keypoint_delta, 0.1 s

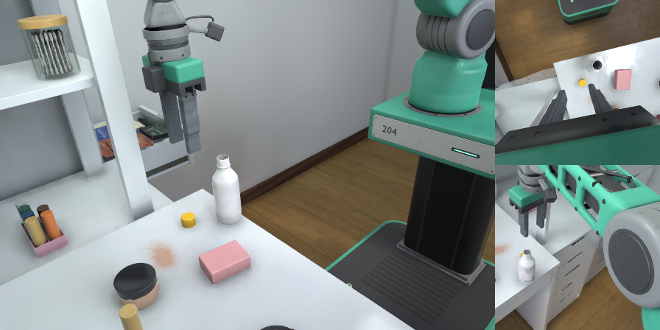R -128 273 593, 0 100 1, 65 0 -76, 46. Camera 438, -3 49 87, 100 6 0

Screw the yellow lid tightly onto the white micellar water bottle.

R493547485499500498499500498
